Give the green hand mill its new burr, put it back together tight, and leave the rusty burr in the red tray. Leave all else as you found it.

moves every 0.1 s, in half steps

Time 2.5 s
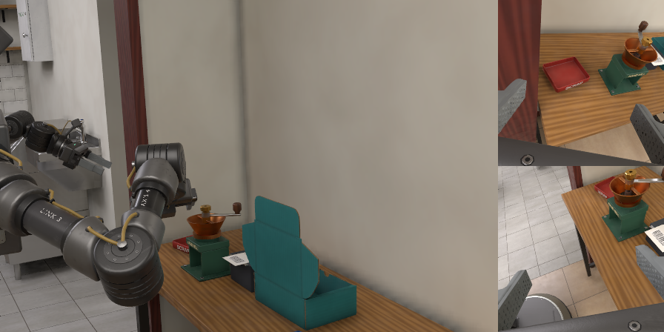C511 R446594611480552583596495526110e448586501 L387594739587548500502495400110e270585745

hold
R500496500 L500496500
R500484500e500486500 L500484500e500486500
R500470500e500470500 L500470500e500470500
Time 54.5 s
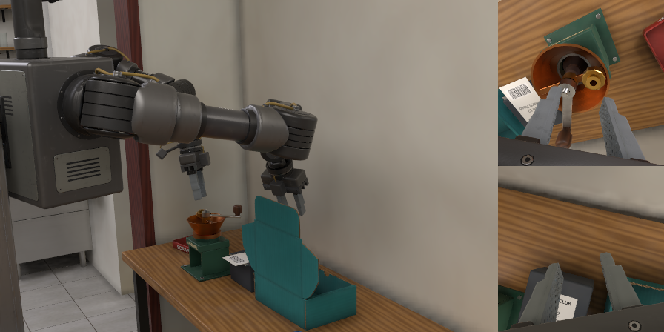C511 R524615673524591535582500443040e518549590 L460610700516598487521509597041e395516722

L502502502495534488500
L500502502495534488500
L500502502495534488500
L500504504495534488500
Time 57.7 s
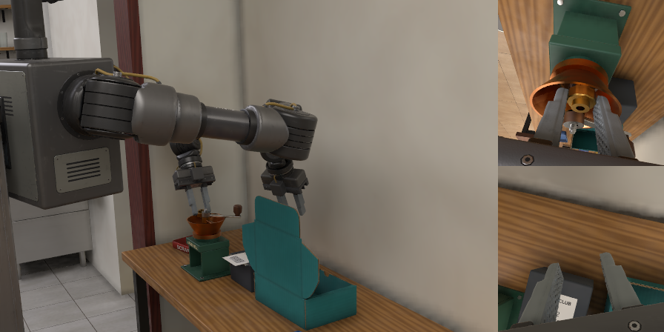C511 R524615673524591535582500443040e518549590 L460622702521587456591500542028e391527725

L500474500502502502500
L498456500506506498500
L494448502512510497500e492444502
L484454507520514493500e486442501
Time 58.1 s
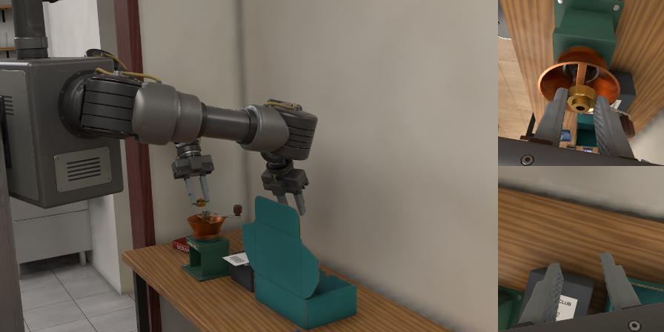C511 R525615673524591535582500443040e518549590 L460613703520590461593495537028e390520725

L473470511526518491500e478458505
L465488514528520491500e469476511
L463498518528522491500e471486511
L461506518529522489500e469486511
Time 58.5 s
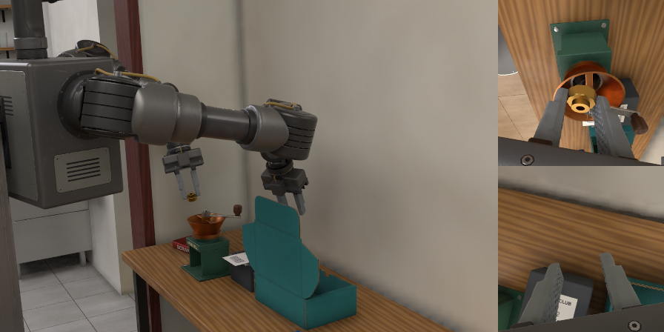C511 R524615673524591535582500443040e518549590 L452611706521595477596483520028e384513727

L459510518529522489500e465492512
L459510516528520491500e461506516
L457510516528520491500e457518518
L459510518529520489500e457518516
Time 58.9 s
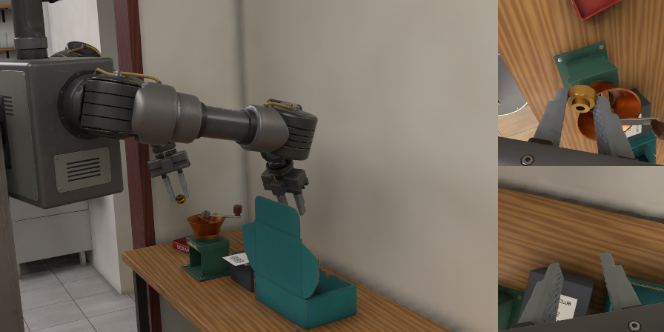C511 R525615673524591535582500443040e518549590 L444613710526596493596474501028e376514730

L461512520529522489500e463514512
L465514518528520491500
L465516514528520491500
L467518512531520489500e465524510
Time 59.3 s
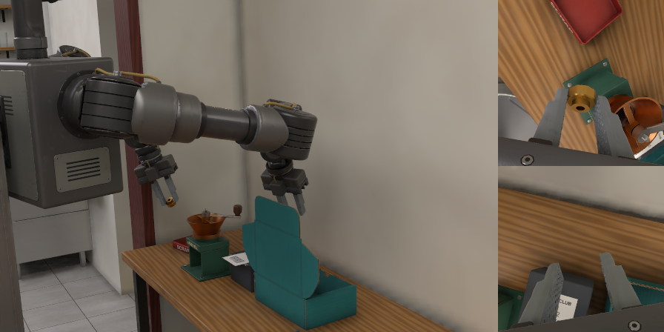C511 R524615673524591535582500443040e518549590 L436616713533594509593469480028e369516732

L469520514531522489500e457540512
L471522515529522489500
L471526513529520489500
L475528511529520489500e453552510
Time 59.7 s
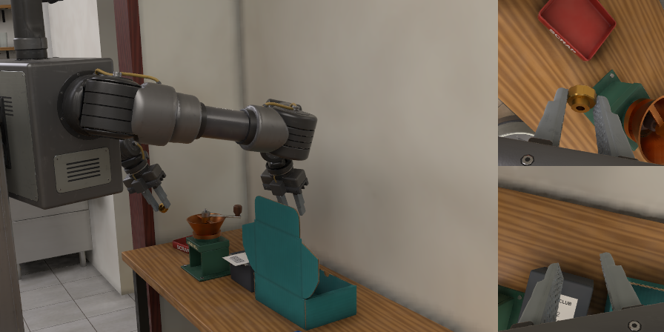C511 R524615673524591535582500443040e518549590 L430621716543587523586469459028e360524734

L480530509529520489500e442568505
L484532509529520489500
L486536507529520489500
L486538505529522489500
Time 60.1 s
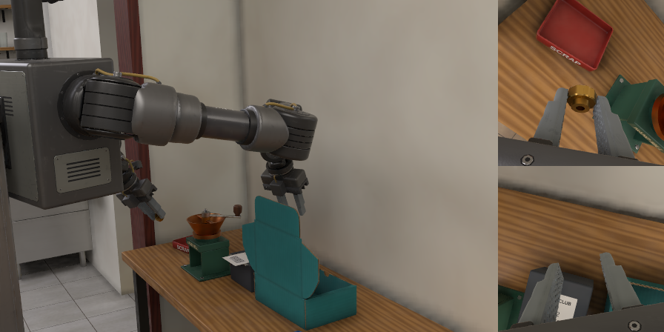C511 R524615673524591535582500443040e518549590 L427629718553578533576474441028e349538735

L488542505529522489500
L490544507529522489500
L492544508529522487500e447588471
L494542508531520488500e464588468
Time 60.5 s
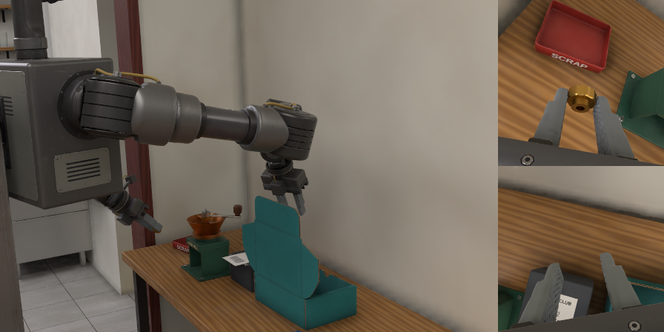C511 R524615673524591535582500443040e518549590 L424638719563567539565483426028e337554731

L494544506531520488500
L494546504531522488500e488574467
L494546504531522488500e488568465
L494552502527518489500e496562468
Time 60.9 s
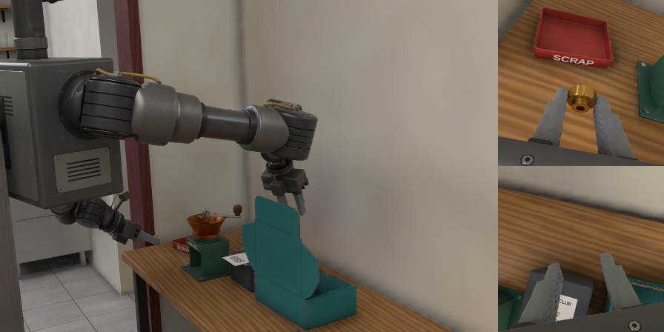C511 R524615673524591535582500443040e518549590 L423648721573553542552496415028e333570724

L498554500518514491500
L500548500510508495500
L502534498
L502518498
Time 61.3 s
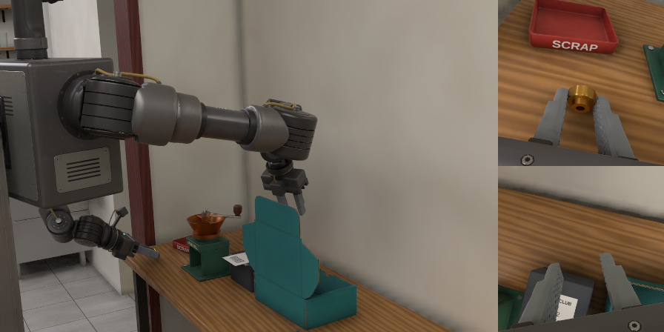C511 R524615673524591535582500443040e518549590 L422657721577548542547500412028e335578719

hold
hold
hold
hold
L500504500
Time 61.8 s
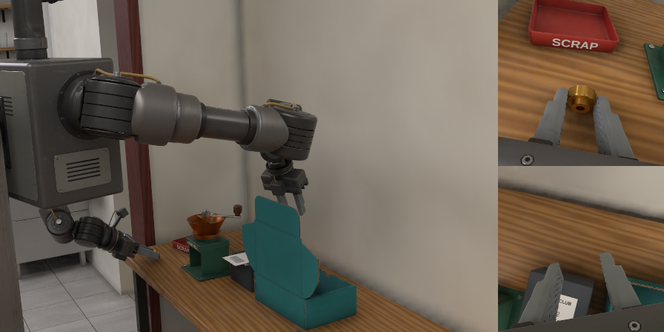C511 R524615673524591535582500443040e518549590 L422658721577548542548500412028e335579719

L500508500
L500512500
L500512500
L500498498
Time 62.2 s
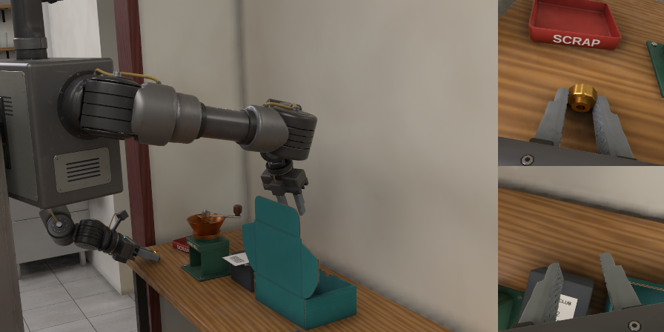C511 R524615673524591535582500443040e518549590 L422659721577548542548500412027e336580718

hold
hold
hold
hold
hold
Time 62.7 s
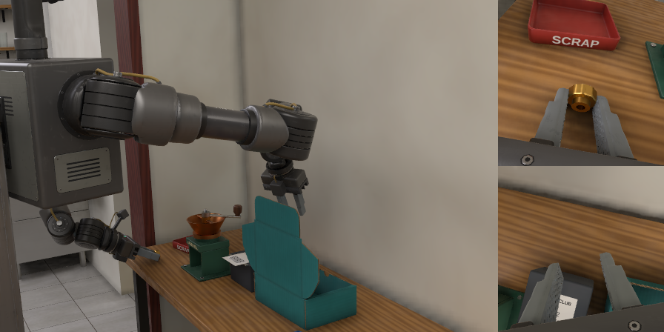C511 R524615673524591535582500443040e518549590 L423659721577548542548500412027e335580719

L498500500500500500523
hold
hold
L500500498
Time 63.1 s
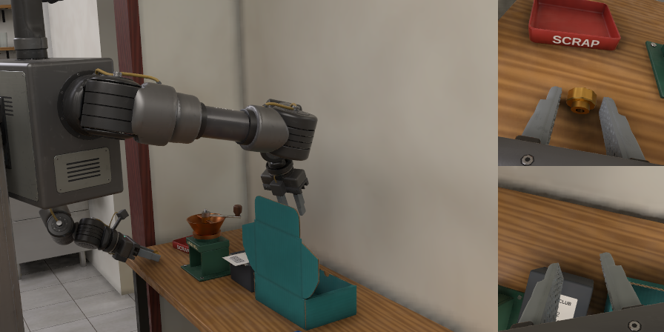C511 R524615673524591535582500443040e518549590 L422659721577548542548500412049e335580719

hold
hold
hold
L500496500498500506500
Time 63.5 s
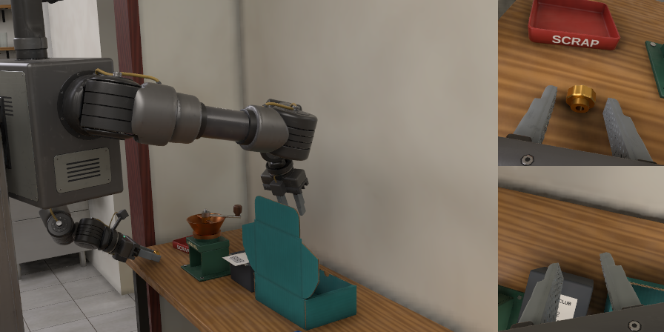C511 R524615673524591535582500443040e518549590 L422659721577548542548500412050e335580719

L500492500493500514500
L500490500487500523500
L502492500482500531500
L504492502482500533500
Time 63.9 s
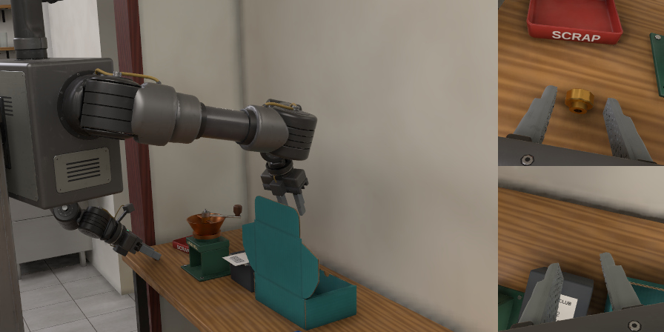C511 R524615673524591535582500443040e518549590 L423657720569563537548500412050e336571724

L504494502482500535500
L504496502482500535500
L504496502480500535500
L502496502480500535500e563452519
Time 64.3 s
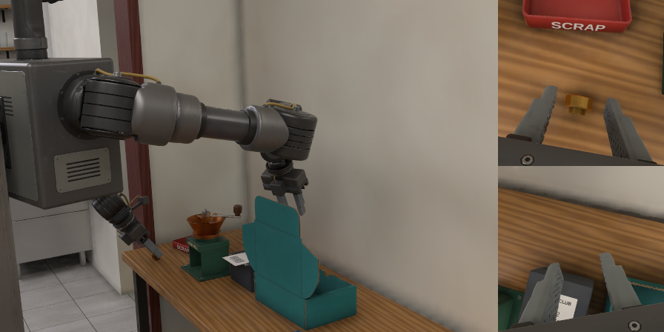C511 R524615673524591535582500443040e518549590 L423656721553579529548500412050e342560729

L500498502480500535500
L500500500480500537500
L500502500482500537500
L500500500482500537500
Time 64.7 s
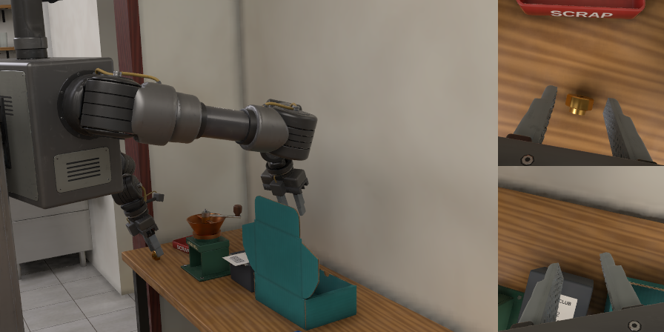C511 R524615673524591535582500443040e518549590 L423656721529594516547500412050e356553731

L498500498480500537500
L498502498480498535500
L498502498482498535500
L498502498482500535500
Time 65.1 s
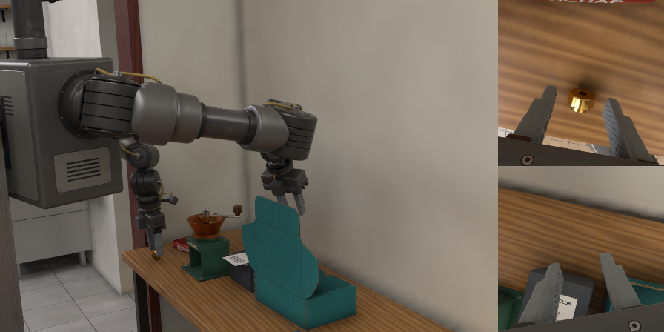C511 R524615673524591535582500443040e518549590 L423656721504600503548500412050e372551729

L498502498480500535500
L498504498480500535500
L500504498482500535500
L498504498482500535500
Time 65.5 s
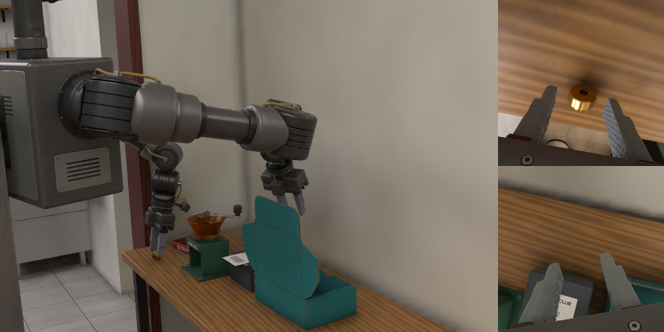C511 R524615673524591535582500443040e518549590 L423657721482598490548500412050e390552721

L496504496482500533500e608528421
L492504498485500529500
L500498502491500520500
L506496500496500510500
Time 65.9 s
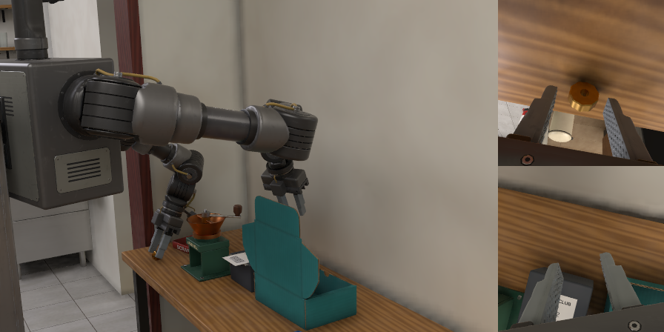C511 R525615673524591535582500443040e518549590 L421658721461589478548500412050e410560704

hold
L500500500
hold
hold
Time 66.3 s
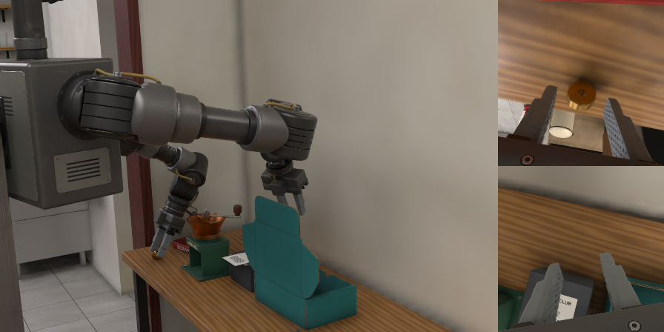C511 R524615673524591535582500443040e518549590 L422657721458588477548500412050e412562700

L500504502500500500490
L502508502e500500498
L502510502
L500508502
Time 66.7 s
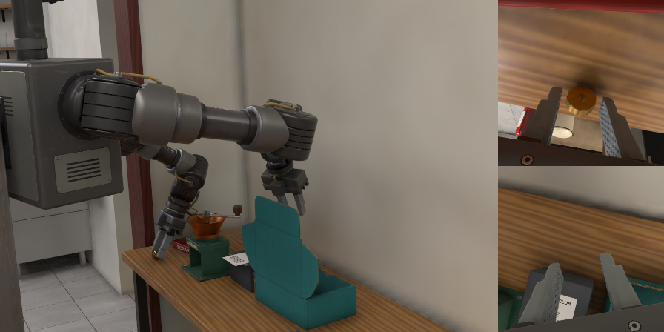C511 R524615673524591535582500443040e518549590 L423659721458588477548500412040e413562700

L500506500
hold
hold
L500500500502500500460
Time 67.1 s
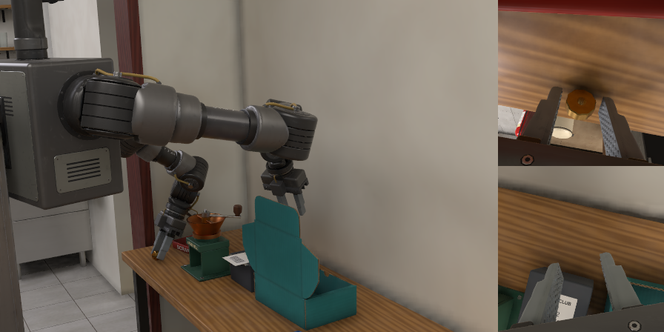C511 R524615673524591535582500443040e518549590 L423659721458588477548500412040e413563699

hold
hold
hold
hold
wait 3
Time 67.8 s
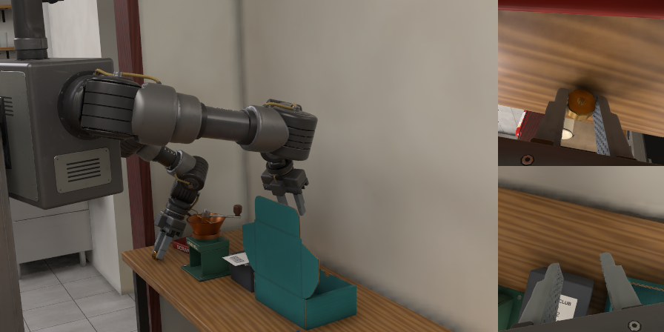C511 R524615673524591535582500443040e518549590 L423660721458588478548501412027e413563699

L494498500502500494500e476476541
L496490502505500486500
L504482506511500477500
L510478508515500471500
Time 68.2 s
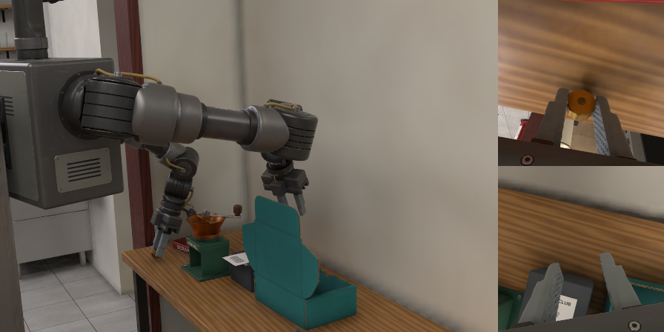C511 R525615673524591535582500443040e518549590 L423657722469594484548501412027e403555712

L510480508518500467500
L506488504518500467500
L506494504518500467500
L504496506516500469500
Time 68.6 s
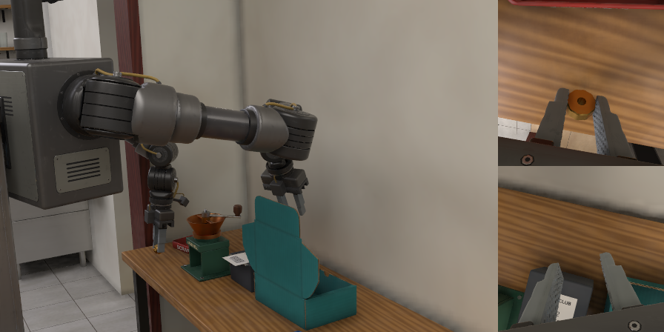C511 R525615673524591535582500443040e518549590 L424655723492600497548501412027e384549725

L502498508516500469500
L500498508518500469500
L500500508518498467500
L502498508518498467500
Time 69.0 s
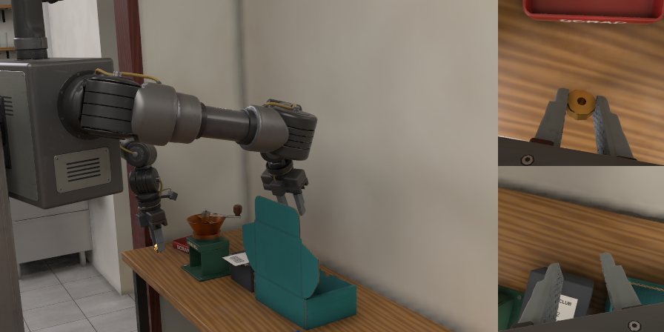C511 R524615673524591535582500443040e518549590 L425655725515598510549501413027e368549731

L502498508518500467500
L502498508518500469500
L502498508518500469500
L502498508518500467500
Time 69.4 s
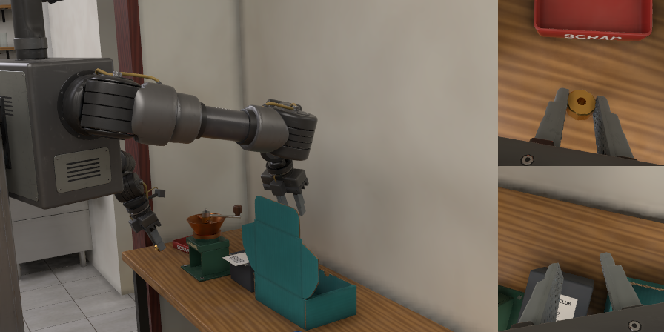C511 R524615673524591535582500443040e518549590 L425654727537590522549501413027e354552732

L500500508518500467500
L500500508518500467500
L500498508518500467500
L500498508518500467500
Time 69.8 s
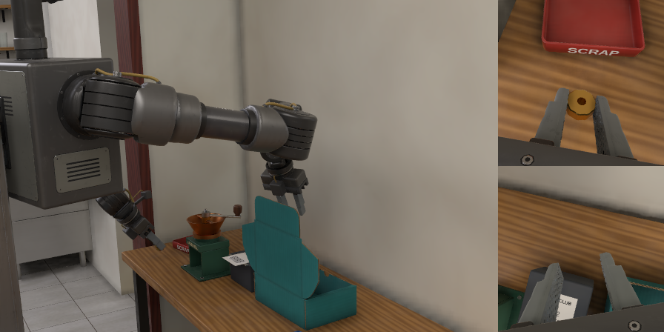C511 R524615673524591535582500443040e518549590 L425654729557576533550500413027e341559730

L500500508518500467500
L500502508520500467500
L500506506520500467500
L500510504518500469500
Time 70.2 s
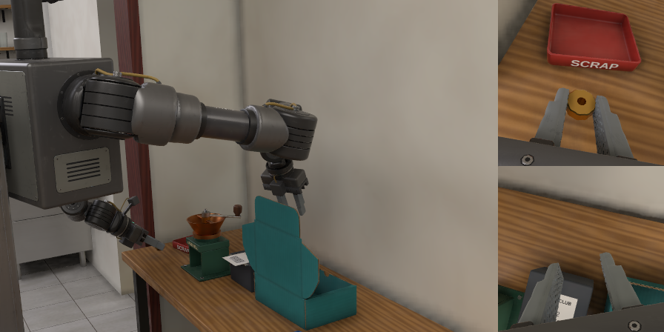C511 R524615673524591535582500443040e518549590 L425654730570559541551500414027e336569725

L500516504513500479500
L502520500509500486500
L502512498504500492500
L502504498
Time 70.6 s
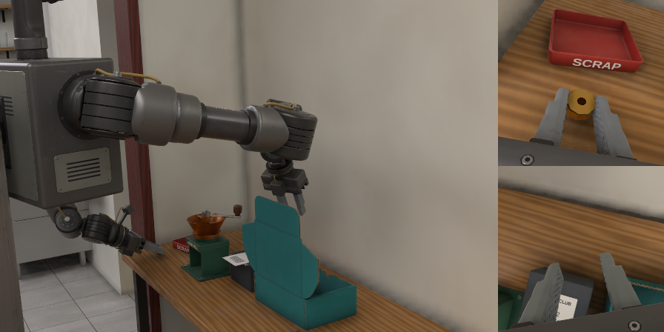C511 R524615673524591535582500443040e518549590 L425657731576547545551500414027e336577720

hold
hold
L500500498
L500504498
L500510500
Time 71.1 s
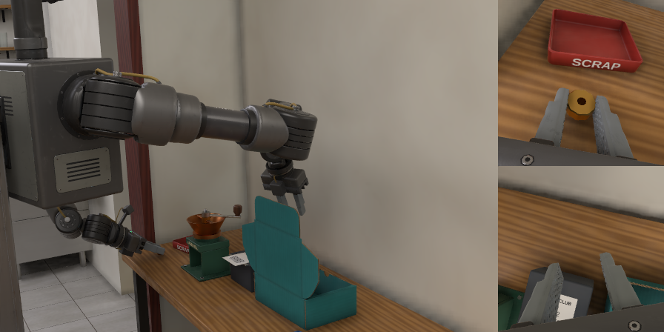C511 R524615673524591535582500443040e518549590 L425658731576547545551500414027e336578720

L500512500
L500510500
L500500500
hold
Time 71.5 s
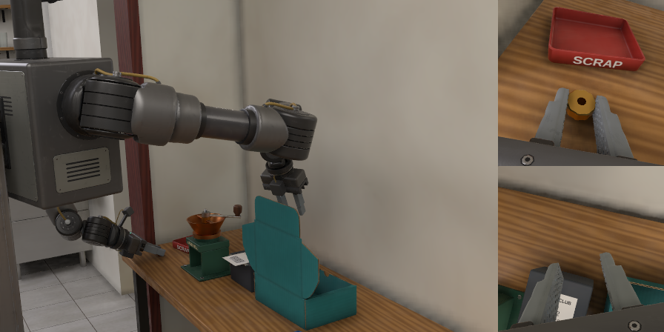C511 R524615673524591535582500443040e518549590 L425659731576547545551500414027e337578720

L500500500
hold
hold
hold
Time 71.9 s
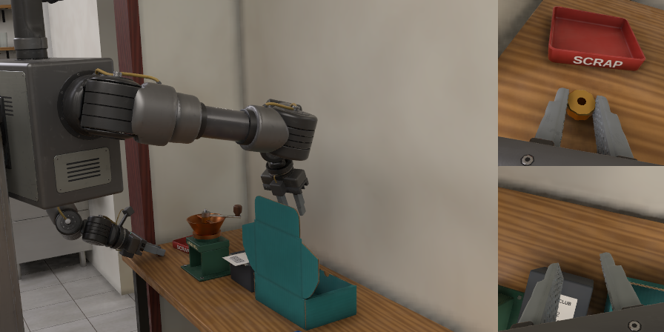C511 R524615673524591535582500443040e518549590 L425659731576547545551500414027e337578720

L500500498500500500521
hold
hold
hold
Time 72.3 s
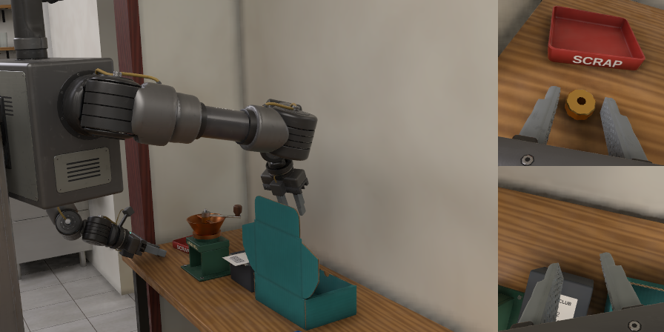C511 R524615673524591535582500443040e518549590 L425659731576547545551500414048e337578720

hold
hold
L500498500
L500488500
L500476500500500500494
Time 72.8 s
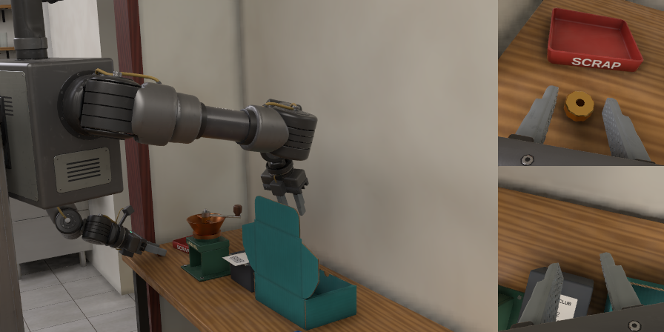C511 R524615673524591535582500443040e518549590 L425657731576547545551500414048e336578720

L500452500
L502428498500502502500
L510412491500504506500
L521406483498508508500e486430531
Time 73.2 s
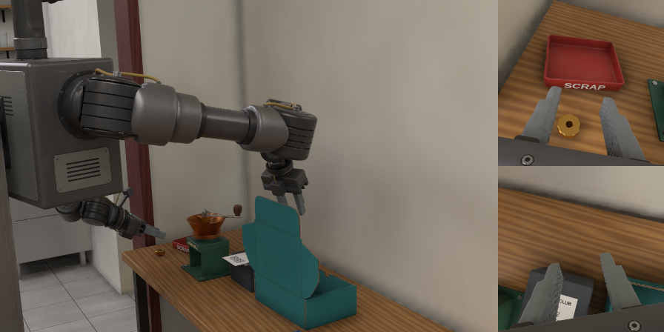C511 R524615673524591535582500443040e518549590 L427642729576549543549501413042e332569724

L534410470495512514500
L544420460495516520500
L550432454493520526500
L555448451493520528500
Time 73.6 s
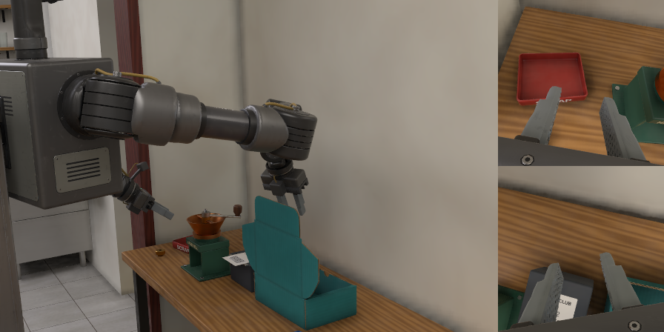C511 R524615673524591535582500443040e518549590 L435627722573560534540503408042e335554731

L555460449493520528500
L557464449493522530500e609422517
L555468451493522530500e620418508
L555468451493522530500
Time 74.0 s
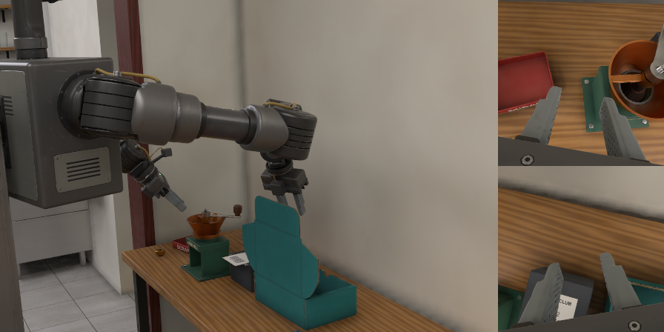C511 R524615673524591535582500443040e518549590 L447618710562576518522505403042e355538734

L553470449492520532500
L553468449492520532500
L551468448493520530500
L551470450493520528500
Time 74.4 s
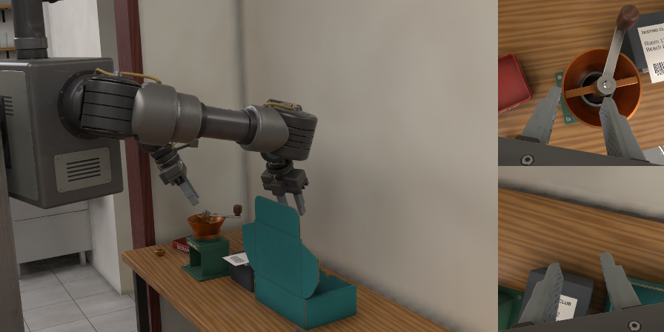C511 R524615673524591535582500443040e518549590 L458612700547588505506503400042e378525730

L542486458495518524500
L532510468495514518500
L519534481497508512500e545510478
L506548492
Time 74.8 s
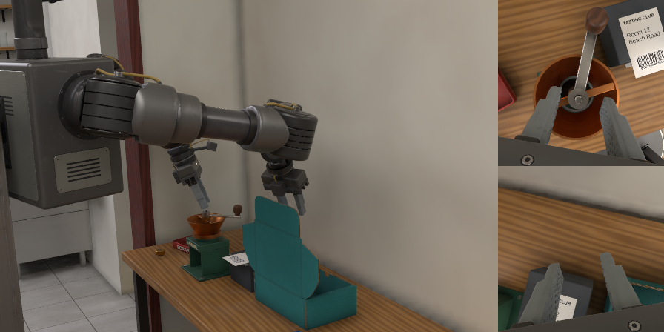C511 R525615673524591535582500443040e518549590 L464614694536593500498500400042e392522724

L500544498
L498530500
L500514500
hold
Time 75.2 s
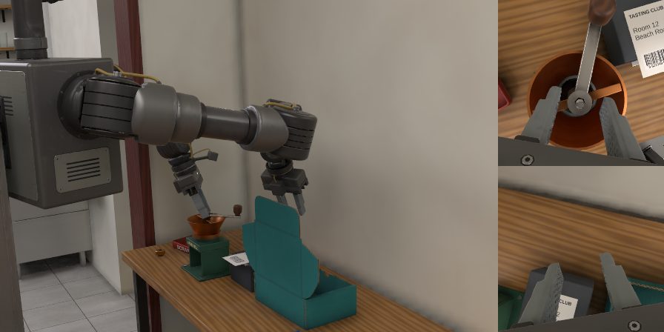C511 R524615673524591535582500443040e518549590 L464621694536593500498500400042e393527724

hold
L500500500500500500460
L498500500500500500460
L498500500500500500460
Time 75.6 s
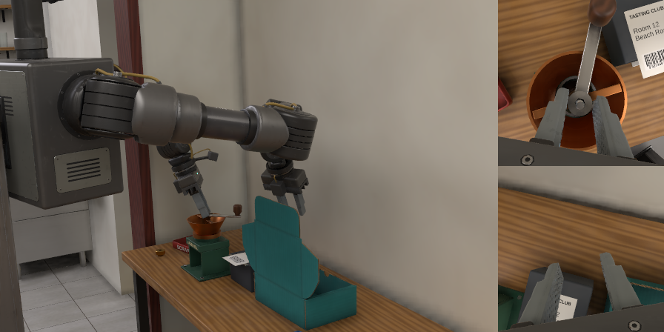C511 R525615673524591535582500443040e518549590 L464621694536593500498501400025e393527724

hold
hold
hold
R488498503500498500500 L498488496
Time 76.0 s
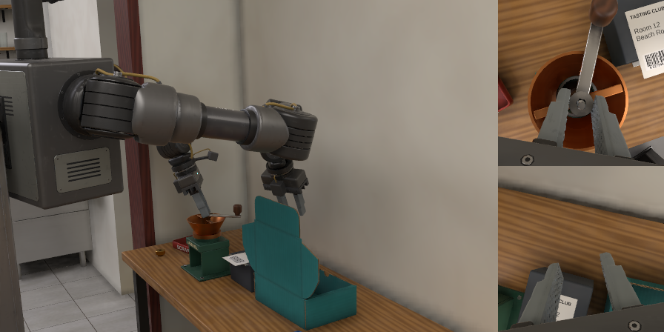C511 R524615673524591535582500443040e518549590 L464621694536593500498501400024e393527724

R472496509500494500500 L498472496
R445492519502490500500e491492520 L498448496
R423490526502484498500e486482531 L494434498
R404488531502480498500e482482537 L482438505500494498500
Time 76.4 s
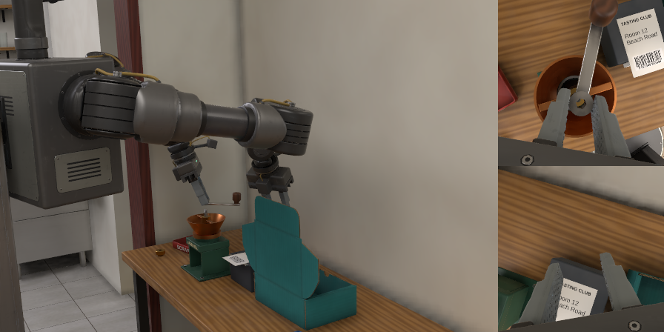C511 R512614678522590538587500450040e517547593 L464610694536593500498500400024e392521724

R396488535502480500500e476476547 L463456516500486500500
R394488539502480500500e472480549 L443484527500478500500
R396488541502478498500e465490550 L422510536500472500500
R394490539502478498500e461496550 L412530538500468500500
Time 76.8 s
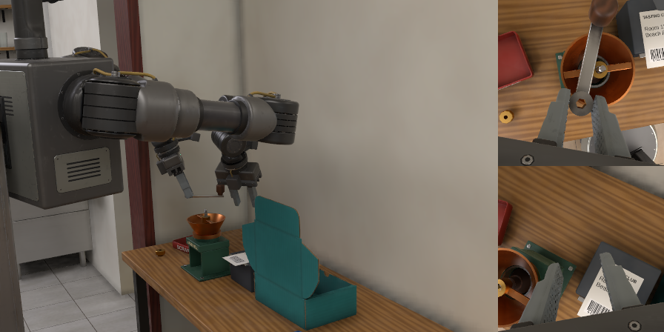C511 R490611686516589542593500464040e511544603 L450608700536593506516500401024e382517728

R394488537502478500500 L412544538500468500500
R398488535502480500500 L420558532500470500500
R404494533502480500500 L431574529500474500500
R425512528502484500500 L447586521500480500500e465558510
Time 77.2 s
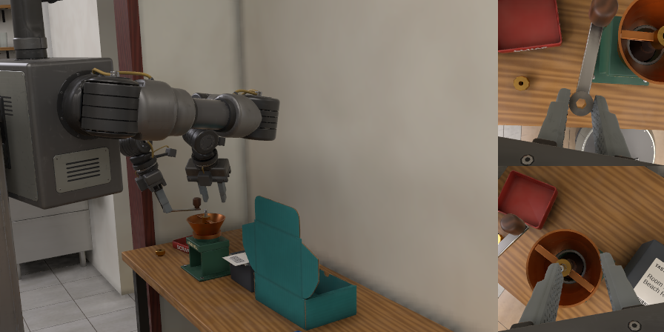C511 R469610693510589545598500478040e501543614 L434622707534593513536500407024e370526733

R449534520502490500500 L463594516500486500500
R476552509 L480600509500492500500
R492560502500498500500 L490604504
R500548498 L496600500
